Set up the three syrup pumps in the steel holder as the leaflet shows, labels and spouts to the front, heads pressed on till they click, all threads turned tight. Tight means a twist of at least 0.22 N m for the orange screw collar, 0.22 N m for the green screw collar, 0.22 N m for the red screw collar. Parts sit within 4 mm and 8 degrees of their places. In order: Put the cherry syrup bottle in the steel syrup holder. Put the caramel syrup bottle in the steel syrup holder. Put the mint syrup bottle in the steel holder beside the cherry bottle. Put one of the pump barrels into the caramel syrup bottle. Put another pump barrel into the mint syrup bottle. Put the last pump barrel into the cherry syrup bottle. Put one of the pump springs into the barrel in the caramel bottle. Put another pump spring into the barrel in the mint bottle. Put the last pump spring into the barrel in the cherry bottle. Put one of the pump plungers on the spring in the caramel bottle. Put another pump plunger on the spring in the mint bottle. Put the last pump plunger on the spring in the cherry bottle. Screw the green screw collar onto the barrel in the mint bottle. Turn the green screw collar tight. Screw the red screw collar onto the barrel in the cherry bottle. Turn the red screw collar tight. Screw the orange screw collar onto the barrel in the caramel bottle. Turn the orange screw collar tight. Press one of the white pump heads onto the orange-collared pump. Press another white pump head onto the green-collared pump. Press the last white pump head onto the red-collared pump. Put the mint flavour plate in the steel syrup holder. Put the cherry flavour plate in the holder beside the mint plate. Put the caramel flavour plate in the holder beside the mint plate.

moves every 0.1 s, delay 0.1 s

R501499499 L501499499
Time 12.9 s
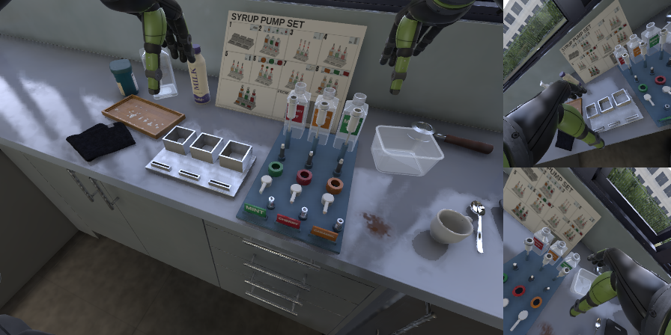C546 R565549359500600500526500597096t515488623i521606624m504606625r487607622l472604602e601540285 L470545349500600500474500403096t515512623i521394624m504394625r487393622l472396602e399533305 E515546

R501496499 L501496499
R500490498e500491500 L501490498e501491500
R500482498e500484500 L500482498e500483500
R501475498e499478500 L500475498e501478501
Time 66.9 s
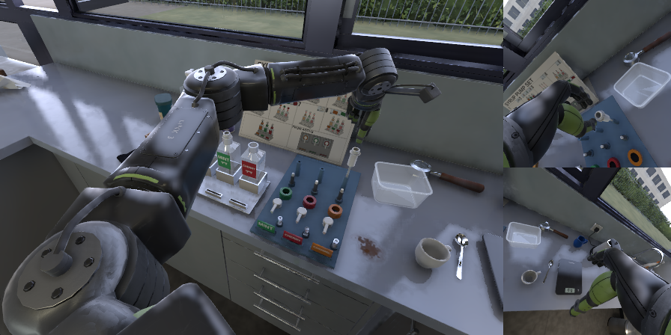C541 R625550303500600500574500567096t515488623i521606624m504606625r487607622l472604602e614542221 L573591386500600500454500411028t515475624i524432625m506432625r490460566l479461559e484547349 E548541

hold
hold
L500499499
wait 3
L500505499
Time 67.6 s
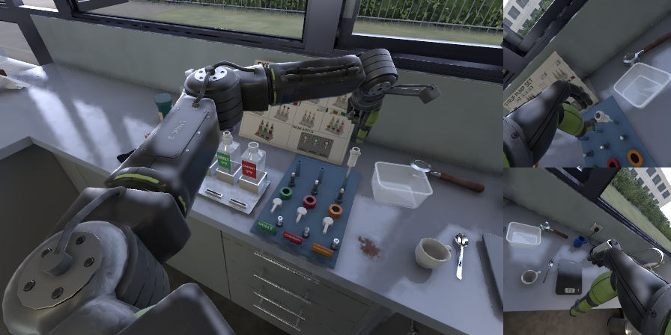C541 R625551303500600500574500567096t515488623i521606624m504606625r487607622l472604602e614542221 L573591386500600500454500411028t515475624i524432625m506432625r490460566l479461559e485547349 E548541

L500512499
L499518499
L499519499t500497501i500505500m500505500e501505500
L499516498e501504500
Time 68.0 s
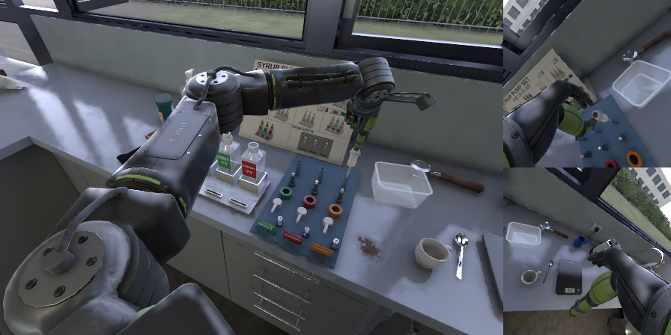C541 R625551303500600500574500567096t515488623i521606624m504606625r487607622l472604602e614542221 L573597386500600500454500411028t515475624i524432625m506432625r490460566l479461559e484549350 E548541

L500510498t500496500i500505500m500505500
Lt500495500i500505500m500506500
Lt500495500i500505500m500505500
Lt500498500i500505500m500503500
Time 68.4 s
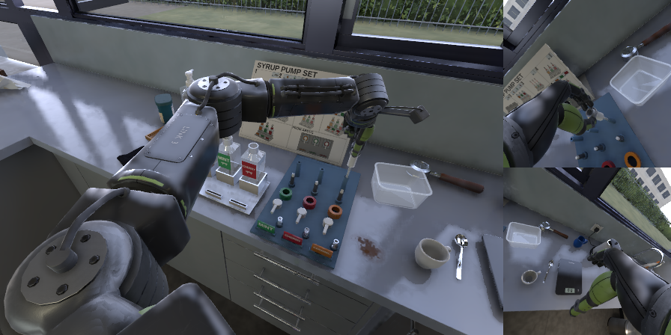C541 R625551303500600500574500567096t515488623i521606624m504606625r487607622l472604602e614542221 L573602386500600500454500411017t515470625i524439625m507438626r490460566l479461559e484551350 E548541

Lt500500499i500505500m500500499
Lt500494498i499502499m500504498
Lt501486496i499503498m499506497r500500498l500499498
Lt501488498i499502499m500505499r500500497l501500497
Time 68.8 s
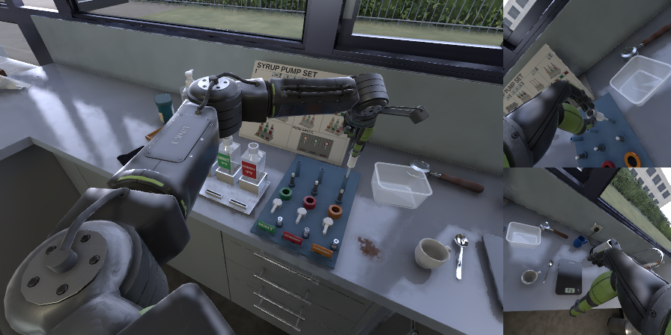C541 R625551303500600500574500567096t515488623i521606624m504606625r487607622l472604602e614542221 L573602386500600500454500411015t515470624i524441626m507440625r490460566l479461559e484551350 E548541

L499490498t501489497i499504498m500506498l501499497
L499479498t501488497i499506498m500507497r500500497l501499497
L500468499m499508497r500500497
L500462498499500500500t501487496r500500497l500500498
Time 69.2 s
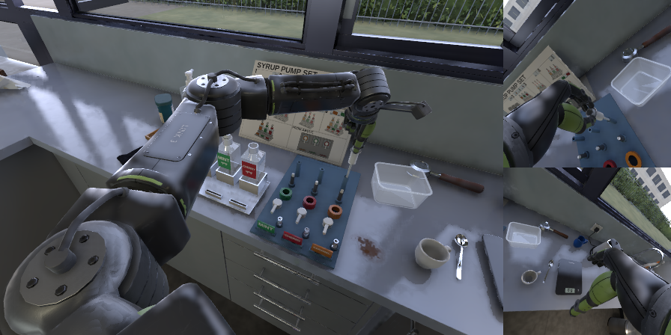C541 R625551303500600500574500567096t515488623i521606624m504606625r487607622l472604602e614542221 L573596386500600501454500411013t516468624i524441625m507440625r490460562l479460556e484548349 E548541

L500465498r500500497l500500498
L499474498t501486496l500500498
L499486498i498506498r500499497l500499498
L500494499l500499498
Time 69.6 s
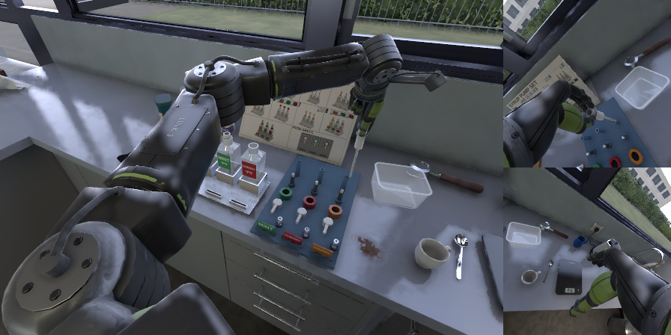C541 R625551303500600500574500567096t515488623i521606624m504606625r487607622l472604602e614542221 L573584386500600500454500411012t516468624i524441625m506440626r490460559l479460553e485544349 E548541

Lt500486496
Lr499499498l500499499
L498498498
L490494499
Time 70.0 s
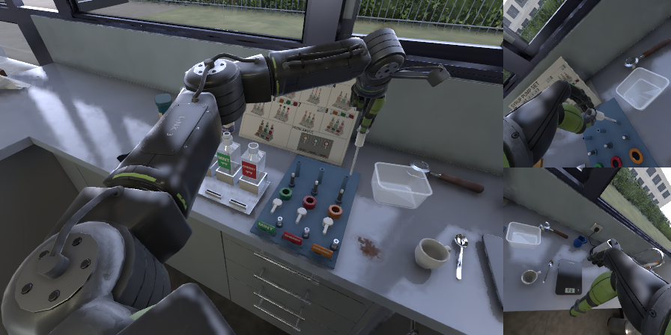C541 R625551303500600500574500567096t515488623i521606624m504606625r487607622l472604602e614542221 L573583386500600500453500411012t515468624i523441625m506440626r490458557l478458551e485544349 E548541

L481489500m500508496r500499499
L468483501e475492504
L459478502501500501500i499507498m500509496
L454475503t501484495r500499500
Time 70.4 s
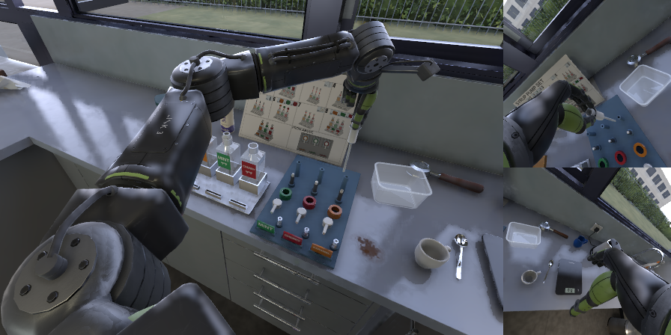C541 R625551303500600500574500567096t515488623i521606624m504606625r487607622l472604602e614542221 L563578387500600500454500411012t515468624i523441625m506440625r490457556l478458551e473541350 E548541

L453476502t501483494i499508497m500510496
L454476502500500501500
L454476502
L453478502i498507498
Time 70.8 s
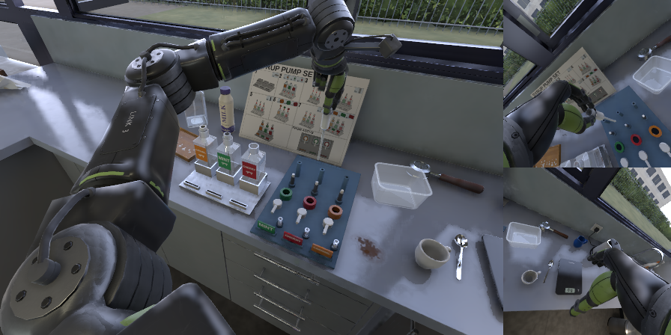C541 R625551303500600500574500567096t515488623i521606624m504606625r487607622l472604602e615542221 L543568388499600501454501411012t515468624i524442625m506440626r490457556l478458551e457540349 E548541

L452480502500500501500
L451483502
L451486502500500501500
L450489502501500502500
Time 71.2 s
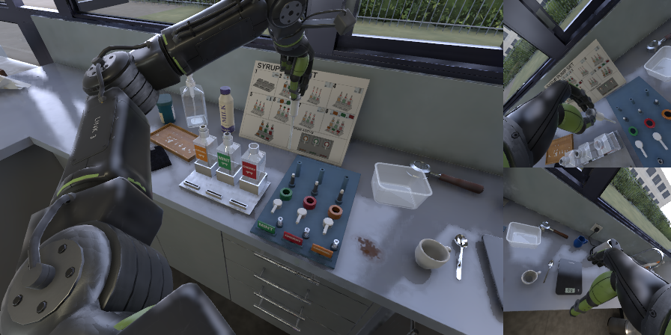C541 R625551303500600500574500567096t515488623i521606624m504606625r487607622l472604602e615542221 L523561390498600502454501411012t515468624i524441625m506440626r490457556l478458551e442542346 E548541

L454492502
L465496501
L476498500
L488499499
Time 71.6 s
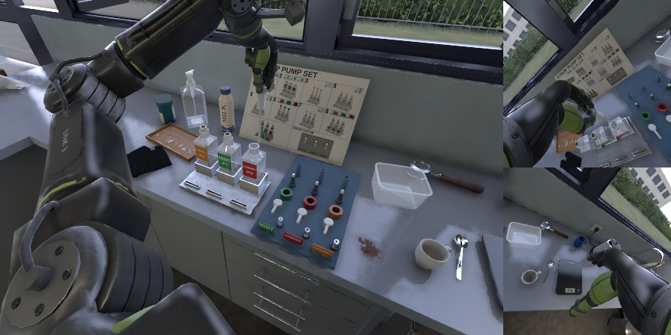C541 R625551303500600500574500567096t515488623i521606624m504606625r487607622l472604602e615542221 L505558391497600503454501411012t515468624i524441625m506440626r490457556l478458551e432546342 E548541

hold
hold
hold
hold
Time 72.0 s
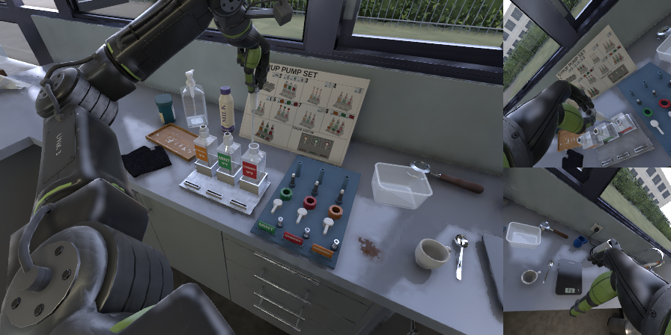C541 R625551303500600500574500567096t515488623i521606624m504606625r487607622l472604602e615542221 L503558391496600503454501411012t515468624i524441625m506440626r490457556l478458551e431546341 E548541

L499501498
L500503498
L500504499499500500500
L500504499
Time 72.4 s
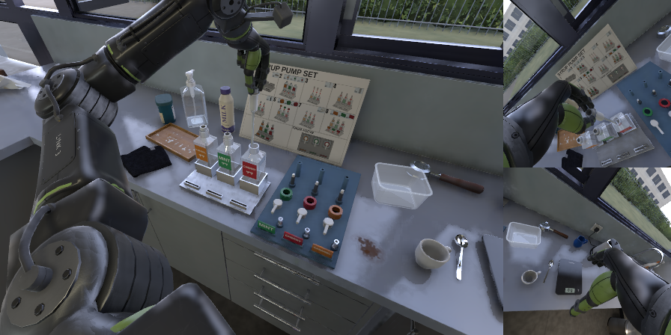C541 R625551303500600500574500567096t515488623i521606624m504606625r487607622l472604602e615542221 L503560391496600502454500411012t515468624i524441625m506440626r490457556l478458551e431546341 E548541

L500504498
L500504498
L500504498
L500503498
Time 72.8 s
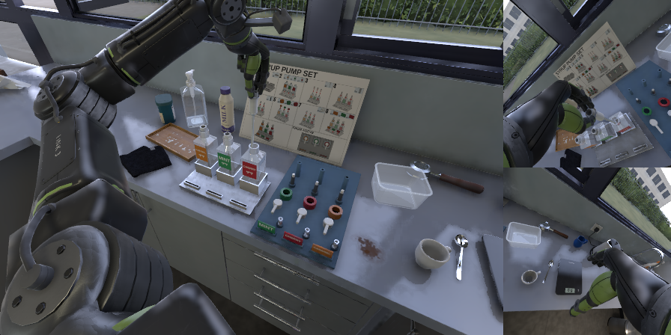C541 R625551303500600500574500567096t515488623i521606624m504606625r487607622l472604602e615542221 L503562391496600502454500411012t515468624i524441625m506440626r490457556l478458551e430547341 E548541

L500501498
hold
hold
L500508499501500499500t502484495m500511495
